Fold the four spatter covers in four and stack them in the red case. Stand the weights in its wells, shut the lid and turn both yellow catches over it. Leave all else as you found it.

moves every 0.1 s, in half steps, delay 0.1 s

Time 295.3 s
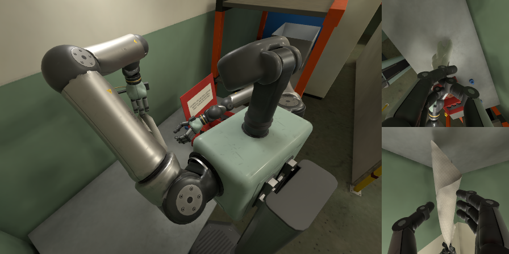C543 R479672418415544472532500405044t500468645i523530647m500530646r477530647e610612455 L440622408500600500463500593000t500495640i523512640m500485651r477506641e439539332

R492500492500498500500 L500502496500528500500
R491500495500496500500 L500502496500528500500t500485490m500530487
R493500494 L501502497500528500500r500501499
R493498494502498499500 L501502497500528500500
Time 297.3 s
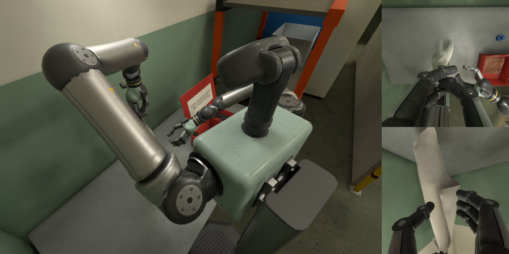C543 R470674414418544462542500409044t500468645i523530647m500530646r477530647e598612458 L440626408500600499567500574000t500494640i523512640m500484651r477506640e441538331

R495500493500498500500 L500500496500528500500t500485490e492510506
R493500494502496499500 L498502496500530500500
R493500494 L498504496500528500500
R493504494500498500500 L501506497500526500500
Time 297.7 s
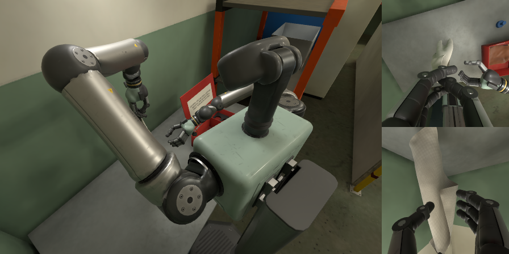C543 R469674413419544461544501410044t500468645i523530647m500530646r477530647e596612458 L440627408500600499581500558000t500494640i523512640m500483652r477506640e440538332

R496508495500498500500 L503508497500522500500
R498512496 L503516497502514499500
R499516498 L500522496
R498518496 L500526496
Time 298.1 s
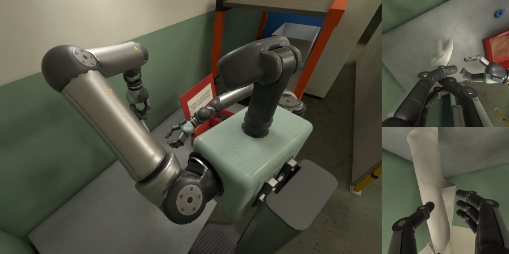C543 R468677413420544460545501410044t500468645i523530647m500530646r477530647e594614458 L440630408500600500587500549000t500494640i523512640m500483652r477506640e439540332

R500520496 L499528498
R501522497 L501530497
R501522497 L501530497
R501518497 L501526497
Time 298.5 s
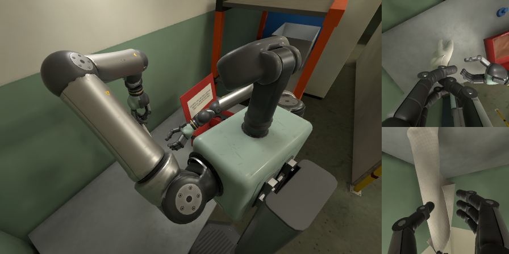C543 R468682413420544460545501410044t500468645i523530647m500530646r477530647e593617458 L440637408500600500587500549000t500494640i523512640m500483652r477506640e436543333

R501516497 L500524496
R499514498 L502520495
R499510498 L501514497e491516510
R501504497 L501506497e493514509
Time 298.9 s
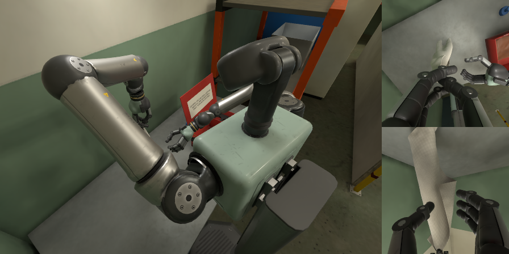C543 R468685413420544460545501410044t500468645i523530647m500530646r477530647e593618457 L440642408500600500587500549000t500494640i523512640m500483652r477506640e434545334

hold
hold
hold
hold
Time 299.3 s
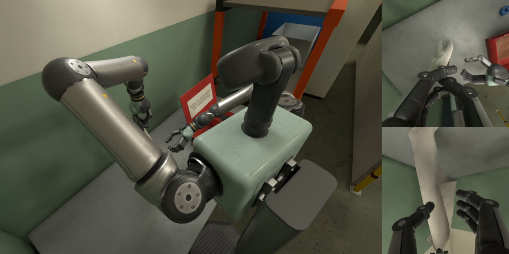C543 R468685413420544460545501410044t500468645i523530647m500530646r477530647e593619457 L440642408500600500587500549000t500494640i523512640m500483652r477506640e434546335

hold
L498498496
hold
L500498496
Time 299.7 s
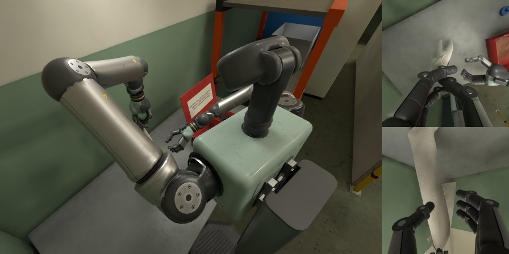C543 R468685413420544460544501410044t500468645i523530647m500530646r477530647e593619457 L440642408500600500587500549000t500494640i523512640m500483652r477506640e434546334

hold
hold
hold
hold
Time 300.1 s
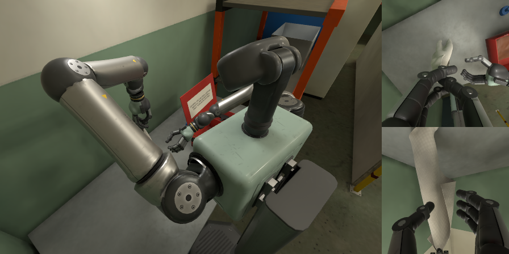C543 R468685413420544460544501410044t500468645i523530647m500530646r477530647e593619457 L440642407500600500587500549000t500494640i523512640m500483652r477506640e434546334

hold
hold
hold
hold
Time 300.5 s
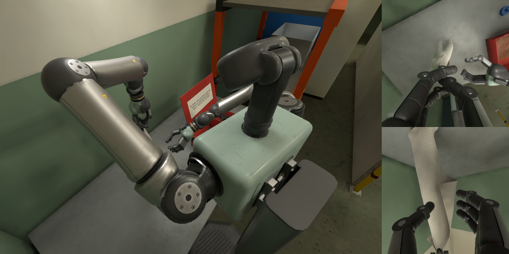C543 R468685413420544460544501410044t500468645i523530647m500530646r477530647e593619457 L440642407500600500587500549000t500494640i523512640m500483652r477506640e434546334

hold
hold
hold
hold
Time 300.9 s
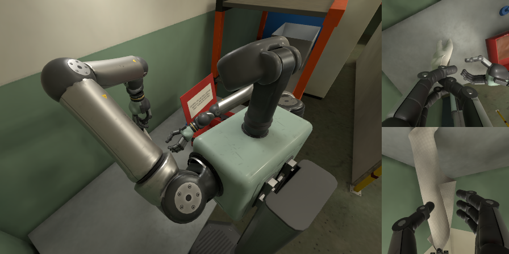C543 R468685413420544460544501410044t500468645i523530647m500530646r477530647e593619457 L440642407500600500587500549000t500494640i523512640m500483652r477506640e434546334

hold
hold
hold
hold
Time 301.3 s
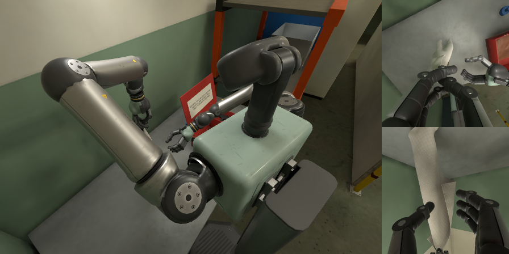C543 R468685413420544460544501410044t500468645i523530647m500530646r477530647e593619457 L440642407500600500587500549000t500494640i523512640m500483652r477506640e434546334

hold
hold
hold
hold
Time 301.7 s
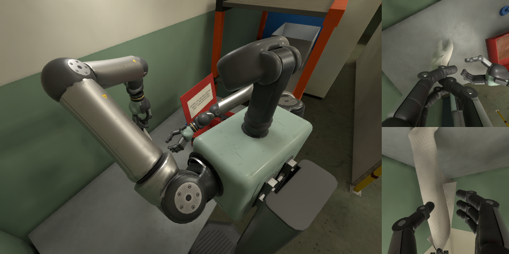C543 R468685413420544460544501410044t500468645i523530647m500530646r477530647e593619457 L440642407500600500587500549000t500494640i523512640m500483652r477506640e434546334

hold
hold
hold
R497502497498498501500t500502500i500498500m500499500r500499500
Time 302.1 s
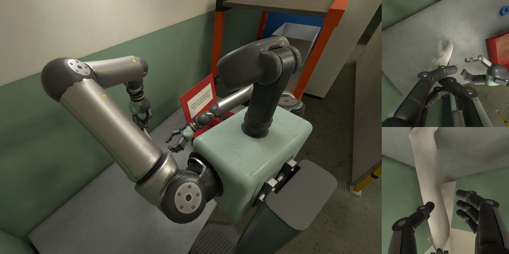C543 R468685413420544460544501410044t500468645i523530647m500530646r477530647e593619457 L440642407500600500587500549000t500494640i523512640m500483652r477506640e434546334

R490504496497494503500
R483506492497490503500t500507498i500496499m500497499r500497499e470504502
R479508492498488505500t500501500i500499500m500500501r500499500e464502502
R475510493498488505500m500499500r500499500e461510499
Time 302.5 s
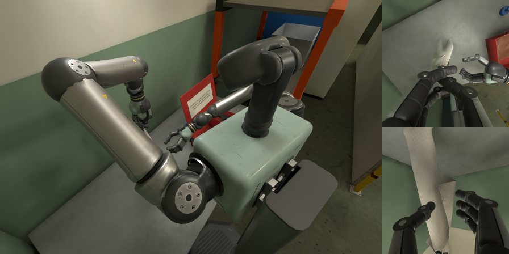C543 R465687412421541454550500414039t500472644i523527646m500528646r477528646e588619458 L440642408500600500587500549000t500494640i523512640m500483652r477506640e434546334

R475514491495486504500
R474512489496486506500
R475512491496486506500
R476512490496486506500
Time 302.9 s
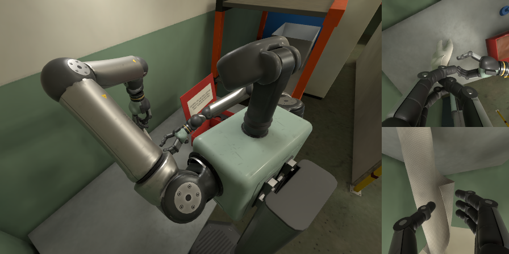C543 R459690410425536445559500420040t500471645i523528647m500528646r477528646e579623457 L440642407500600500587500549000t500494640i523512640m500483652r477506640e434546334

R476510489498488505500
R476510484499494503500
R477510482
R480508483
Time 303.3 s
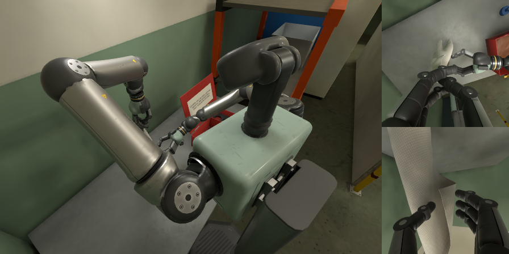C543 R453693407428534440564500423040t500471645i523528647m500528646r477528646e572626455 L440642407500600500587500549000t500494640i523512640m500483652r477506640e434546334

R481508480
R481510480
R481508480
R481506482
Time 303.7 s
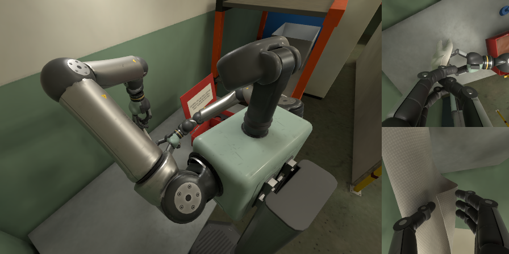C543 R449695404427534440564500423040t500471645i523528647m500528646r477528646e568629454 L440642407500600500587500549000t500494640i523512640m500483652r477506640e434546334

R481508482
R487506486
R493502488
R496500495
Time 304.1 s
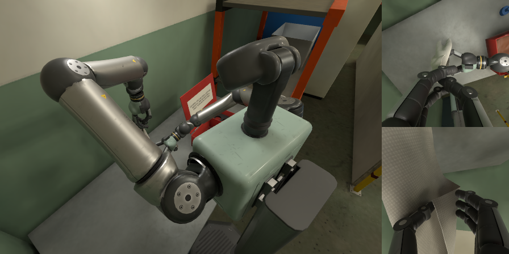C543 R446696401427534440564500423040t500471645i523528647m500528646r477528646e564631453 L440642407500600500587500549000t500494640i523512640m500483652r477506640e434546334

hold
hold
hold
hold
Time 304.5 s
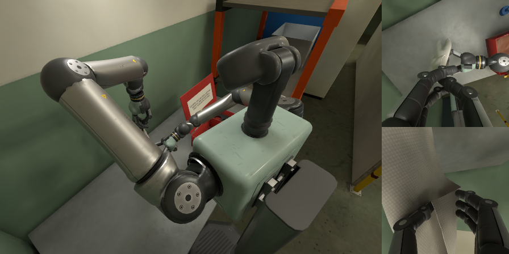C543 R445696401427534440564500423040t500471645i523528647m500528646r477528646e564631452 L440642407500600500587500549000t500494640i523512640m500483652r477506640e434546334

hold
R504498498
hold
hold
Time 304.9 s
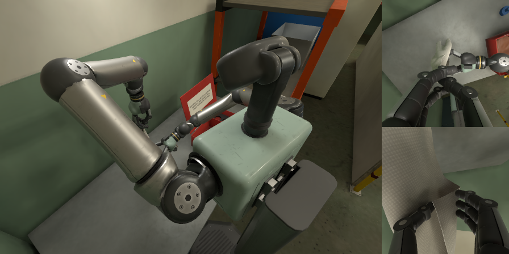C543 R445696401427534440564500423040t500471645i523528647m500528646r477528646e564631453 L440642407500600500587500549000t500494640i523512640m500483652r477506640e434546334

hold
hold
hold
hold
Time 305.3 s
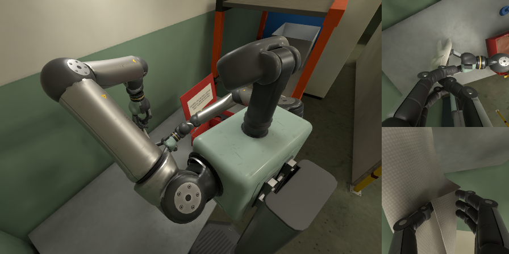C543 R445696401427534440564500423040t500471645i523528647m500528646r477528646e564631453 L440642407500600500587500549000t500494640i523512640m500483652r477506640e434546334

hold
hold
hold
hold
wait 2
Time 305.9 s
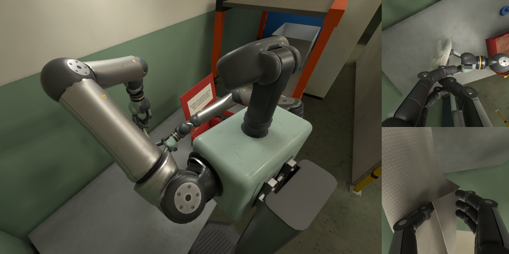C543 R445696401427534440564500423040t500471645i523528647m500528646r477528646e564631453 L440642407500600500587500549000t500494640i523512640m500483652r477506640e434546334

hold
hold
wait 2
Rt500503500i500497500m500497500r500497500
Rt500505500i500495500m500495500r500496500
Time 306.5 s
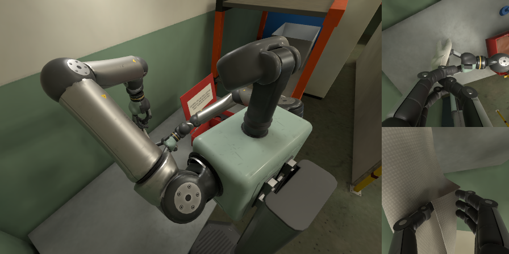C543 R445696401427534440564500423040t500471645i523528647m500528646r477528646e564631453 L440642407500600500587500549000t500494640i523512640m500483652r477506640e434546334

Ri500495500r500495500
Rt500505500i500495500m500496500r500496500
Rt500505500i500495500m500496500r500496500
Rt500505500i500495500m500496500r500496500
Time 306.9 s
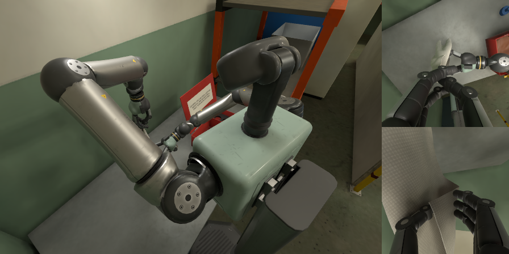C543 R445696401427534440564500423030t500476645i523522647m500523646r477523646e564631453 L440642407500600500587500549000t500494640i523512640m500483652r477506640e434546334

Rt500505500i500495500m500496500r500496500
Rt500505500i500495500m500496500r500496500
Rt500505500i500495500m500496500r500496500
Rt500505500i500495500m500496500r500496500
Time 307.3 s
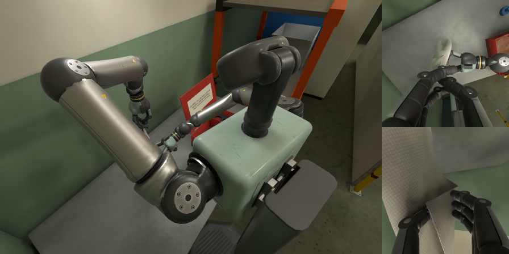C543 R445696401427534440564500423020t500481645i523517647m500519646r477519646e564631453 L440642407500600500587500549000t500494640i523512640m500483652r477506640e434546334

Rt500505500i500495500m500496500r500496500
Rt500505500i500495500m500496500r500496500
Rt500505500i500495500m500496500r500496500
Rt500505500i500495500m500496500r500496500
